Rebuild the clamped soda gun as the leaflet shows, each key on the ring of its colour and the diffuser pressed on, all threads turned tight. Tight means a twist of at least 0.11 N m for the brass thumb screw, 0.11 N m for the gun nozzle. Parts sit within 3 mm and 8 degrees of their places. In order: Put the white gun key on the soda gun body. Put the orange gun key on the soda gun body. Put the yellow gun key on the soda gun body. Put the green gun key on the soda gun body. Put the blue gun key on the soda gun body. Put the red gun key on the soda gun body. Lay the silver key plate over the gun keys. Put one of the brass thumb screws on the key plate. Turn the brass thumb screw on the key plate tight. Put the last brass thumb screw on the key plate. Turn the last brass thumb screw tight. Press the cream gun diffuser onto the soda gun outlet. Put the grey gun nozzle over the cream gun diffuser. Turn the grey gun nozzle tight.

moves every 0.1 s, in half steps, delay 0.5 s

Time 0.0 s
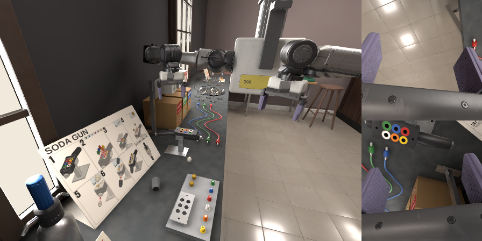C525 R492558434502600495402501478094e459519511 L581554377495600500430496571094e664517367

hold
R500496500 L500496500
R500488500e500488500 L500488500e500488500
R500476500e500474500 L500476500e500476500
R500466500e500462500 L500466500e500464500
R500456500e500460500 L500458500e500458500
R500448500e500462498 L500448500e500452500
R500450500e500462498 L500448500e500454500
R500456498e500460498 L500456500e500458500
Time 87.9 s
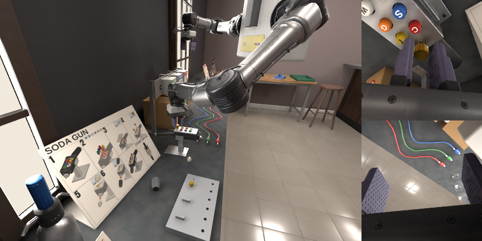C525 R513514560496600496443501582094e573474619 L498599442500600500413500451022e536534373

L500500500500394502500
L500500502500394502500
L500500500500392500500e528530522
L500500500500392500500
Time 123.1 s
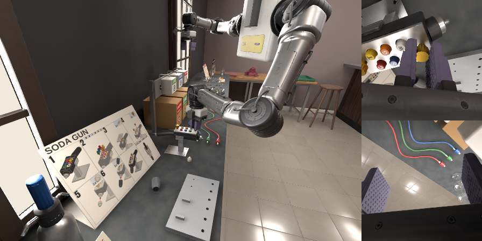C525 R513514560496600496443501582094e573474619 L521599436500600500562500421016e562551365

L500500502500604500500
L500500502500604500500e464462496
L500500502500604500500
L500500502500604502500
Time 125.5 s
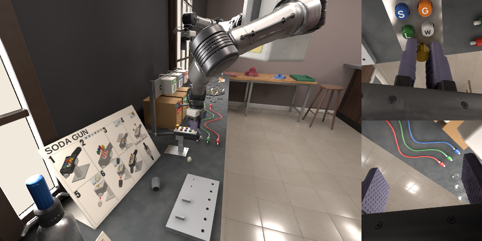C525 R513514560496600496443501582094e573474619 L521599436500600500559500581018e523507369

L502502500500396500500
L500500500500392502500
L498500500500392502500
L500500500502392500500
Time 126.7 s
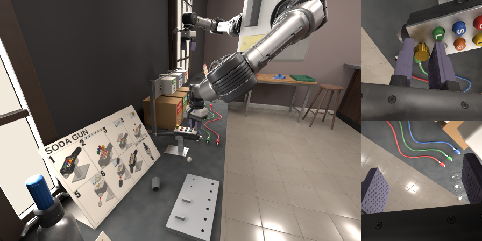C525 R513514560496600496443501582094e573474619 L521599436500600500420500560022e535523361

L500500500500392500500
L500502500500394500500
L500502500500394500500
L500500500500392500500e532532508
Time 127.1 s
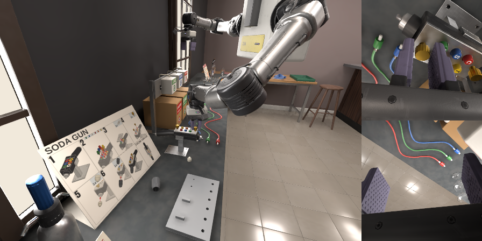C525 R513514560496600496443501582094e573474619 L521599436500600500402500482022e543532360

L500500500500392500500
L500500502500394502500
L500500502500394502500
L500500502500394500500e536534518
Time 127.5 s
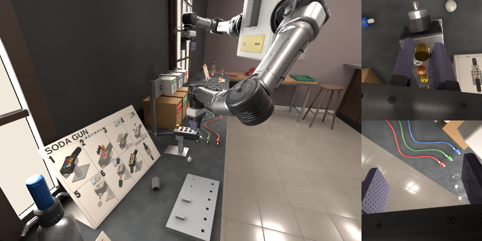C525 R513514560496600496443501582094e573474619 L521599436500600500446500416022e550540361

L500500500500392500500
L500500500500392500500
L502500500500394500500e540536528
L500500500500394500500
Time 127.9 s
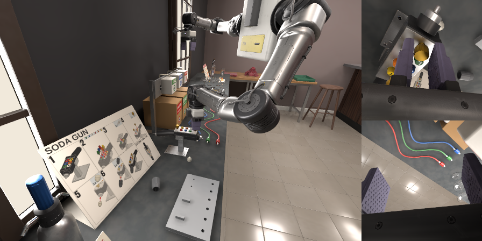C525 R513514560496600496443501582094e573474619 L521599436500600500525500403022e558547363

L498500500500394502500
L500502500500400500500e540530536
L502502500500438500500
hold
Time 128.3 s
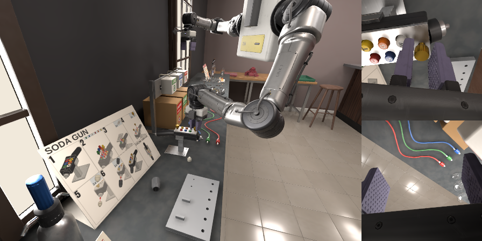C525 R513514560496600496443501582094e573474619 L521599436500600500588500452022e566556369

L500500500500498500500
L500500500500500500489
hold
hold
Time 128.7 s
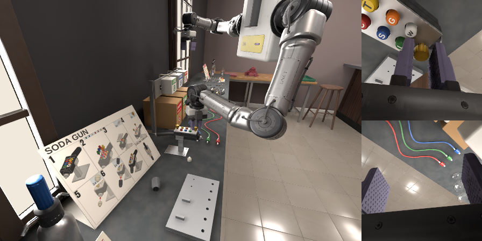C525 R513514560496600496443501582094e573474619 L521599436500600500596500529022e575563376

hold
hold
hold
hold
L500500502500500500493
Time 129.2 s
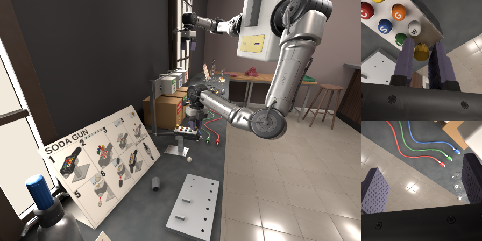C525 R513514560496600496443501582094e573474619 L521599436500600500593500538022e577564377

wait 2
L500498502500546500500
L500498502500590500500
L500498502500606500500e454464458
L500498502500606500500
L500498502500606500500
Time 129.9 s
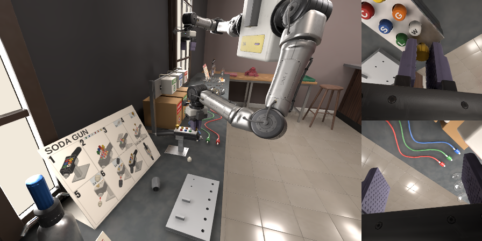C525 R513514560496600496443501582094e573474619 L521599436500600500593500538016e576564377

L502498502500608500500e456462472
L502498502500608500500
L502498502500606500500
L502498502500606500500
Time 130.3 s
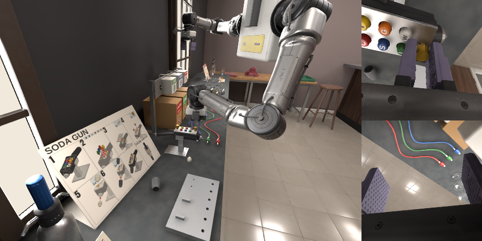C525 R513514560496600496443501582094e573474619 L521599436500600500597500475016e570559371

L502498502500606500500e460460484
L502498502500606500500
L502498502500606500500
L502498500498608500500
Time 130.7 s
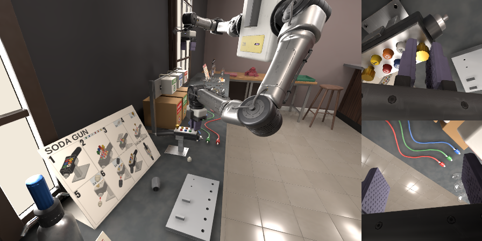C525 R513514560496600496443501582094e573475619 L521599436500600500548500412016e561551365

L502498500498608500500
L502498500498606500500e464462496
L502498500500606500500
L502498500500606500500
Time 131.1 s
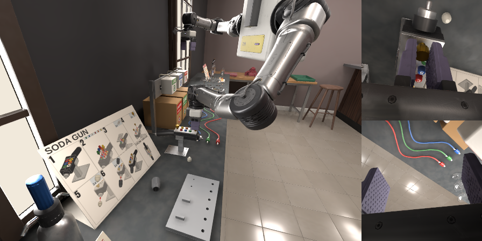C525 R513514560496600496443501582094e573474619 L521599436500600500470500405016e553543362

L502498500498606500500
L502498500498608500500e464460506
L502498500500606500500
L502498500500606500500
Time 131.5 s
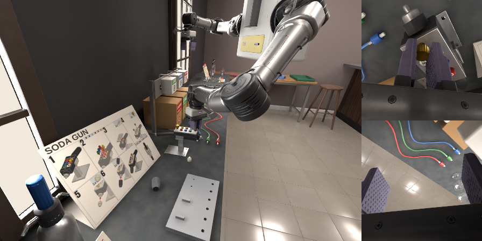C525 R513514560496600496443501582094e573474619 L521599436500600500410500457016e545535360

L500498500498608500500
L500498500498608500500
L500498500500606500500
L500498500500606500500e468458516
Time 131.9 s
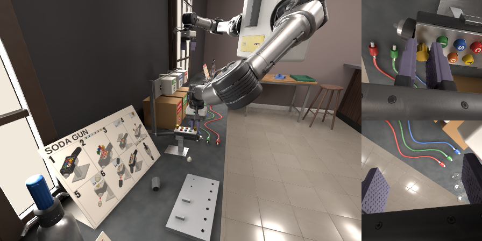C525 R513514560496600496443501582094e573474619 L521599436500600500407500536016e538527361

L500498500500606500500
L500498500500606500500
L500498500500600500510
L500498500500562500506
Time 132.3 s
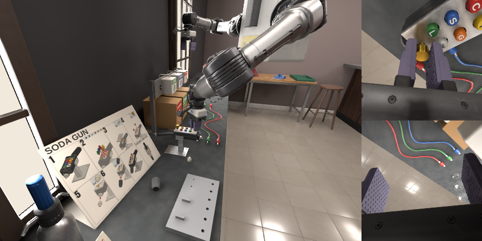C525 R513514560496600496443501582094e573474619 L521599436500600500462500593016e532519363

L500498500500522500500
hold
hold
hold
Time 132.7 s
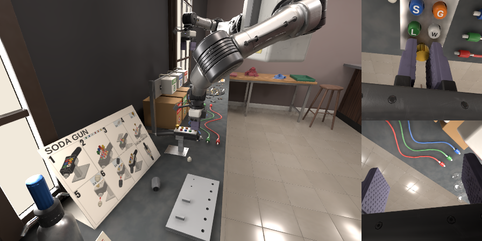C525 R513514560496600496443501582094e573475619 L521599436500600500540500592016e525510367

L500500500500492500500
L500500500500454500500
L500500500500414500500
L502502500500396500500
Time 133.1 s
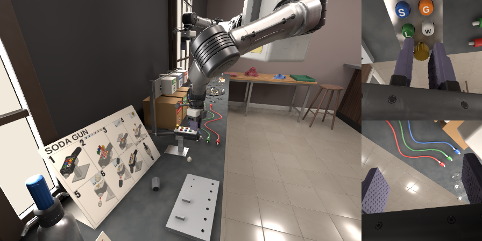C525 R513514560496600496443501582094e573475619 L521599436500600500557500582022e523507368

L500500500500392500500
L500500500500392500500e526534486
L500500500500394500500
L500500502500394500500
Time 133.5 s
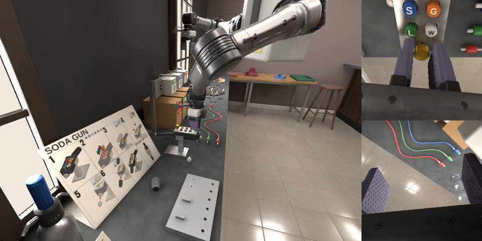C525 R513514560496600496443501582094e573475619 L521599436500600500535500594022e524509367

L500502500500392500500
L500502500500392500500
L500500500500394500500
L500500500500394500500
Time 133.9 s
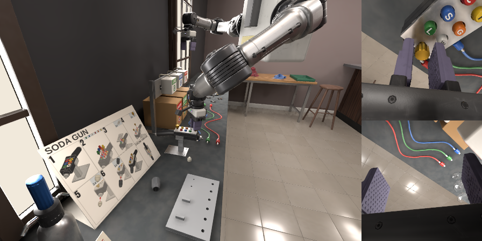C525 R513514560496600496443501582094e573475619 L521599436500600500456500590022e531517363

L500500500500392500500e528532498
L500500500500392500500
L500500500500394500500
L502500500500392500500
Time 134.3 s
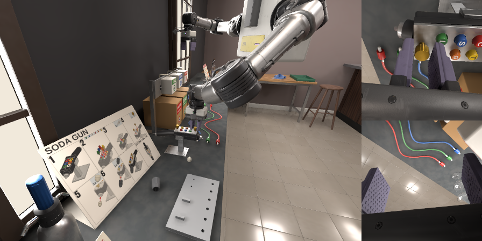C525 R513514560496600496443501582094e573474619 L521599436500600500404500529022e537526361

L500500500500392500500
L500500502500394500500e530532508
L500502502500394500500
L500500500500392500500
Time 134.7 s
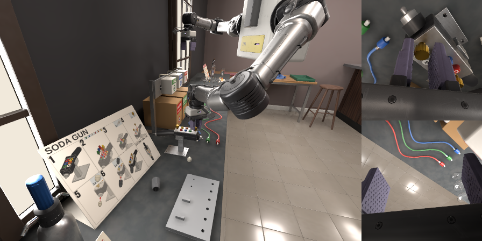C525 R513514560496600496443501582094e573474619 L521599436500600500413500450022e544534360

L500500500500392500500
L500500500500394502500
L500500500500394502500e534532518
L500500500500392500500
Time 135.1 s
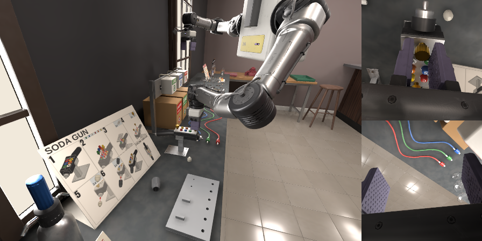C525 R513514560496600496443501582094e573474619 L521599436500600500477500403022e551542361

L500500500500392500500
L502502502500394500500
L500502502500394500500e540534532
L498500500500394500500
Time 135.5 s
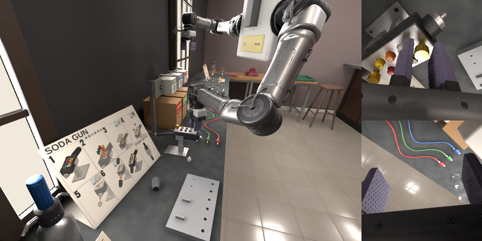C525 R513514560496600496443501582094e573474619 L521599436500600500555500417022e560550364

L500500500500400500500
L502500500500438500500
L500500500
hold
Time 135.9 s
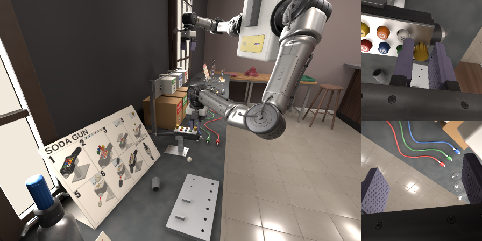C525 R513514560496600496443501582094e573474619 L521599436500600500599500483022e569558370

L500500500500500500489
hold
hold
hold
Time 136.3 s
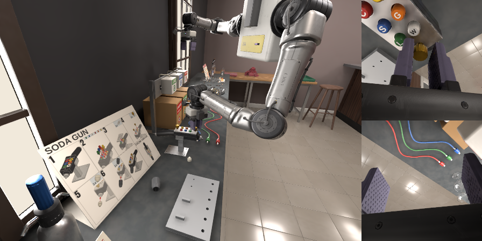C525 R513514560496600496443501582094e573474619 L521599436500600500591500540022e577564378

hold
hold
L500500502500500500493
hold
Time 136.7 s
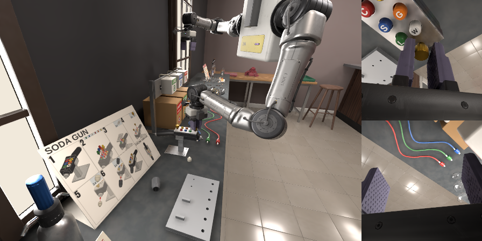C525 R513514560496600496443501582094e573474619 L521599436500600500591500541017e577564378

hold
L500500502500546500500e476482476
L500500502500592500500
L500500502500606500500
L500500502500608500500e456462462
L500500502500608500500
L502500502500606500500
L502500502500606500500e458462474
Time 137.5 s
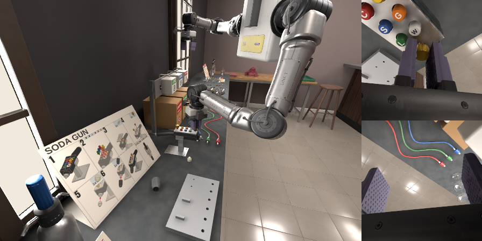C525 R513514560496600496443501582094e573474619 L521599436500600500596500528016e575563376

L502500502500608500500
L502500502500608500500
L502500502500606500500
L502500502500606500500
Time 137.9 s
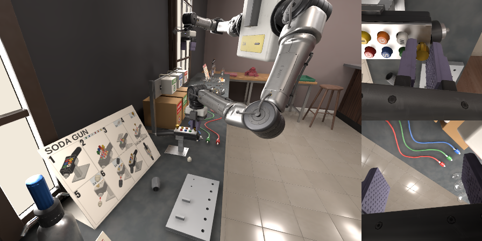C525 R513514560496600496443501582094e573474619 L521599436500600500586500449016e565555368

L502500502500608500500e460462488
L502500500500608500500
L502500500500606500500
L502500500498606500500
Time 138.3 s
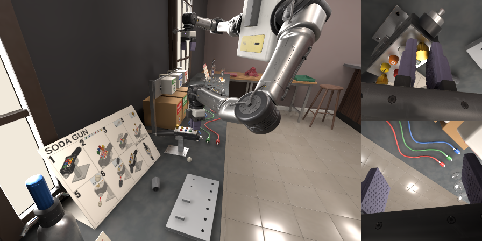C525 R513514560496600496443501582094e573474619 L521599436500600500522500402016e557547363

L502500500498608500500
L502500500498608500500e464460502
L502500500498606500500
L502498500500606500500
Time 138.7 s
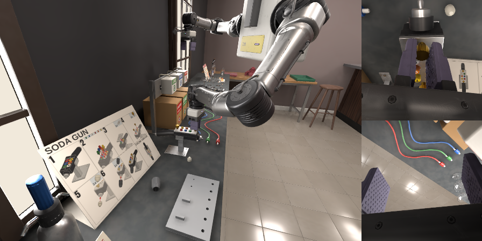C525 R513514560496600496443501582094e573475619 L521599436500600500444500417016e549539361

L502498500500606500500
L502498500500608500500
L500498500500608500500e466460512
L500498500498608500500
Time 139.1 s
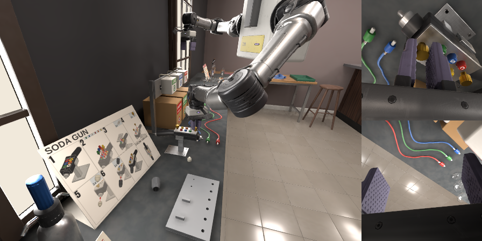C525 R513514560496600496443501582094e573475619 L521599436500600500401500484016e542531360

L500498500498606500500
L500498500500606500500
L500498500500608500500
L500498500500608500500e468454522
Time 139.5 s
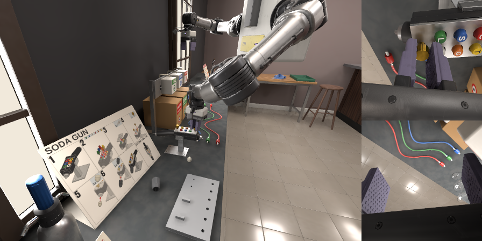C525 R513514560496600496443501582094e573474619 L521599436500600500421500561016e535523361

L500498500500600500510
L500498500500562500506
hold
hold
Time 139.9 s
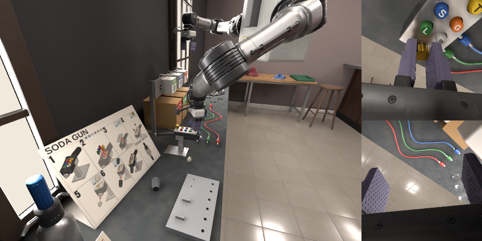C525 R513514560496600496443501582094e573475619 L521599436500600500490500600016e528515364

L500500500500492500500
L500500500500456500500
L500500500500416500500
L502500500500398500500
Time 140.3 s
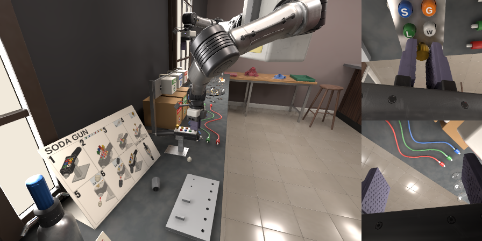C525 R513514560496600496443501582094e573474619 L521599436500600500555500584016e523507369

L500500500500394500500
L500502500500394500500
L500502500500396500500
L500500500500396502500
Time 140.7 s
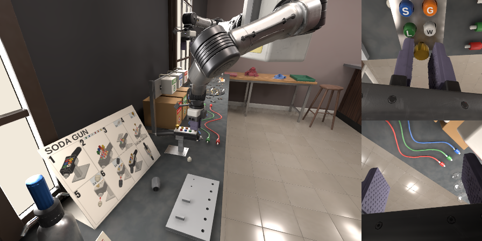C525 R513514560496600496443501582094e573474619 L521599436500600500543500590022e524508368

L500500502500396502500
L500500500500394500500e526532494
L500500500500394500500
L498500500500396500500
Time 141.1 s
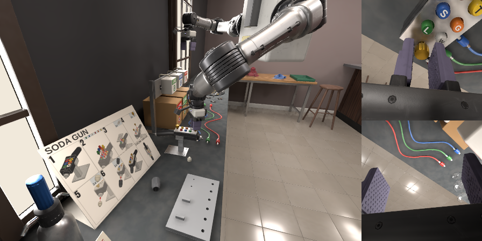C525 R513514560496600496443501582094e573474619 L521599436500600500466500594022e530517363

L500502500500396500500
L500502500500396500500
L500500500500396500500e530532500
L500500500500394500500
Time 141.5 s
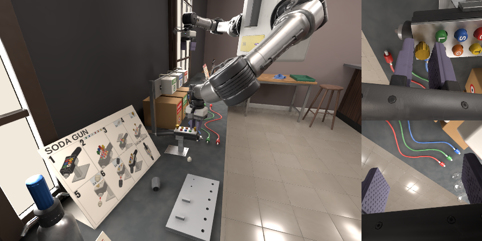C525 R513514560496600496443501582094e573474619 L521599436500600500409500542022e537525361

L500500500500394502500
L502500502500396502500
L502500502502396500500e530532506
L500500500502396500500
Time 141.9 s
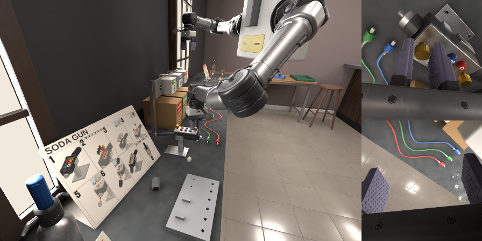C525 R513514560496600496443501582094e573474619 L521599436500600500407500464022e544533360

L498500498500396500500
L500500500500394500500
L500502502500402500500
L500502500500440500500
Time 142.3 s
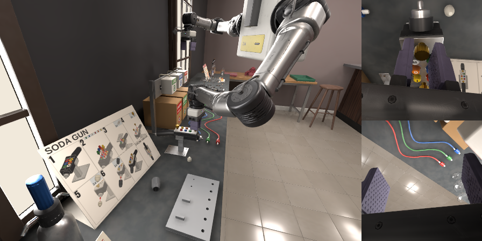C525 R513514560496600496443501582094e573474619 L521599436500600500461500408022e551541361

L500500500500480500500
Le496496498
L500500500500500500485
hold
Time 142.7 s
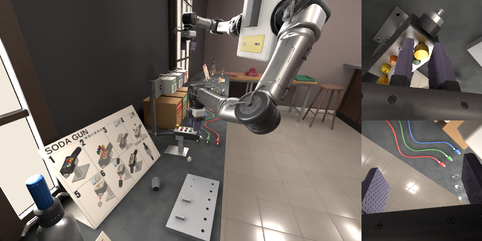C525 R513514560496600496443501582094e573474619 L521599436500600500539500408022e559549364

hold
hold
hold
hold
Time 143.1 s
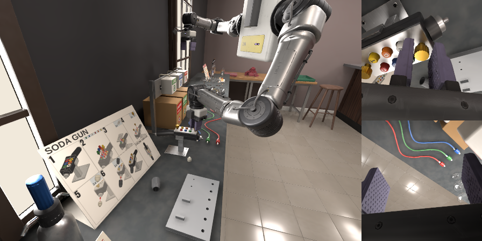C525 R513514560496600496443501582094e573474619 L521599436500600500562500422022e561551365

L500500500500544500500
L500500500500586500500
L500500500500598500500
L500500500500598500500e462464486
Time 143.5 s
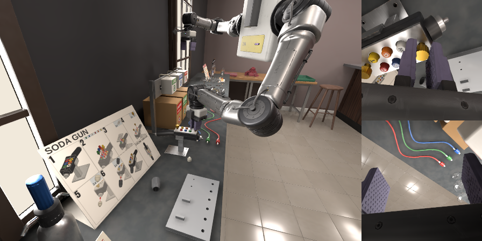C525 R513514560496600496443501582094e573474619 L521599436500600500562500422016e561551365

L500500500500600502500
L500500502500600502500
L500500502500600500500
L500500502498600500500e466464496
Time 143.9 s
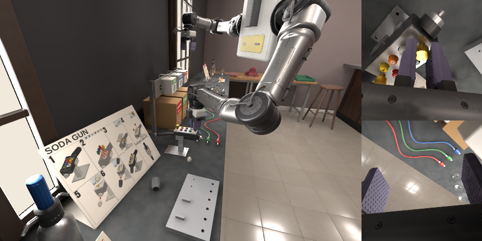C525 R513514560496600496443501582094e573474619 L521599436500600500526500403016e558548364

L500500502498600500500
L500500502500600500500
L500500502500600500500
L500500502500600500500
